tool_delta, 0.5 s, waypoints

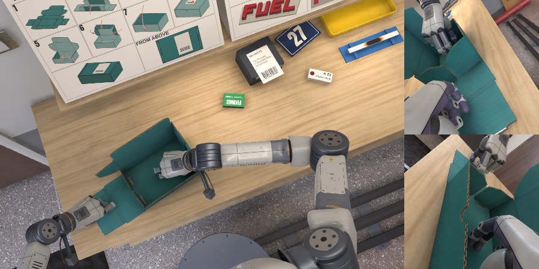R -104 1313 211, -5 98 17, -98 -2 -21, 48, tips 15 15 125, 23 77 125, 6 79 125, -10 40 66, -21 39 59. L -333 1332 71, 9 99 6, -82 11 -57, 27, tips 17 -17 107, 16 -74 108, 6 -44 74, -10 -40 66, -21 -39 59. Base. Camera 1332, -1 97 24, 100 1 0

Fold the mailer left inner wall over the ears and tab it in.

R502499516502501499507t501502499i503518500m500500500r500500500l500500500 L498495487532501500485t501494497i500500500m499500501r500501499l500500500 B500499500
